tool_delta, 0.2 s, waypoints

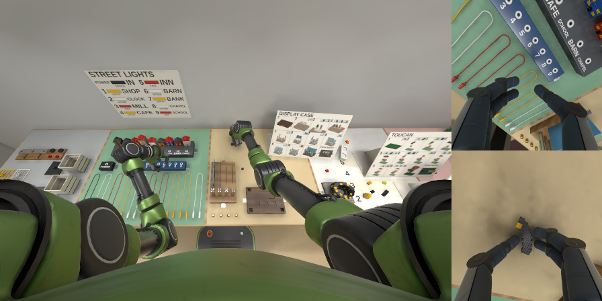R 67 871 588, 2 100 -4, 47 -4 -88, 22, tips 0 -20 146, 12 19 146, -12 19 147. L -339 738 349, 0 100 0, 67 0 74, 24, tips 0 21 146, 12 -20 147, -12 -20 147. Base. Head 0 59. Camera 889, 0 86 51, 100 0 0

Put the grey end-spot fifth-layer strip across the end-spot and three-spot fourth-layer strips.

R500500502500500500501t500501500i500500500m500500500 L500500500500500500501t500499500i500501500m500500500 B500500500
